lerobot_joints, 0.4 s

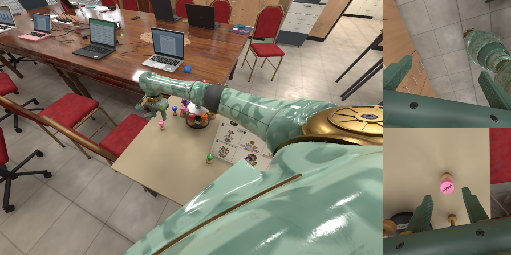R joints 66 17 -62 50 89 -102 120, 591 -194 891, 1 0 -100, 87 50 1, 48. L joints 121 2 56 113 1 135 1, 170 503 1313, 0 0 -100, 0 -100 0, 110. Torso joints 393. Base. Head -37 53. Camera 108 -44 1422, 49 -36 -79, -60 -80 0
{"right_j1.pos": 65.9, "right_j2.pos": 16.7, "right_j3.pos": -62.5, "right_j4.pos": 50.1, "right_j5.pos": 89.1, "right_j6.pos": -102.1, "right_j7.pos": 119.9, "right_grip.pos": 44, "left_j1.pos": 120.6, "left_j2.pos": 1.9, "left_j3.pos": 56.0, "left_j4.pos": 113.2, "left_j5.pos": 1.4, "left_j6.pos": 134.8, "left_j7.pos": 1.0, "left_grip.pos": 100, "t1.pos": 392.8, "forward.pos": 0.0, "left.pos": 0.0, "turn_left.pos": 0.0, "pan.pos": -36.6, "tilt.pos": 52.6}

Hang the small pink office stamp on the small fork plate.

{"right_j1.pos": 66.1, "right_j2.pos": 15.8, "right_j3.pos": -62.8, "right_j4.pos": 48.8, "right_j5.pos": 89.1, "right_j6.pos": -102.7, "right_j7.pos": 119.3, "right_grip.pos": 44, "left_j1.pos": 120.6, "left_j2.pos": 1.9, "left_j3.pos": 56.0, "left_j4.pos": 113.2, "left_j5.pos": 1.4, "left_j6.pos": 134.8, "left_j7.pos": 1.0, "left_grip.pos": 100, "t1.pos": 392.8, "forward.pos": -0.1, "left.pos": 0.0, "turn_left.pos": 0.0, "pan.pos": -36.5, "tilt.pos": 52.6}
